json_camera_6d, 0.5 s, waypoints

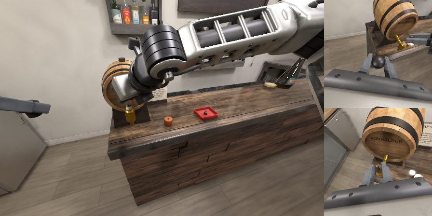R -110 -31 341, -53 26 81, 71 -38 59, 22. L -274 -2 231, 17 15 97, 97 13 -19, 32. Base. Head -17 33. Camera 350, 0 -84 -54
{"right": {"position": [-0.110, -0.031, 0.341], "rotation": [-0.462, -0.887, -0.021, 0.709, -0.383, 0.592], "gripper": 0.022}, "left": {"position": [-0.274, -0.002, 0.231], "rotation": [0.154, -0.980, 0.124, 0.974, 0.129, -0.188], "gripper": 0.032}, "base": [0.000, 0.000, 0.000], "head": [-0.291, 0.575]}

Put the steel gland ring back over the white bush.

{"right": {"position": [-0.110, -0.022, 0.347], "rotation": [-0.459, -0.888, -0.022, 0.709, -0.382, 0.593], "gripper": 0.000}, "left": {"position": [-0.274, -0.003, 0.231], "rotation": [0.147, -0.982, 0.123, 0.974, 0.121, -0.193], "gripper": 0.023}, "base": [-0.001, 0.000, 0.000], "head": [-0.290, 0.574]}
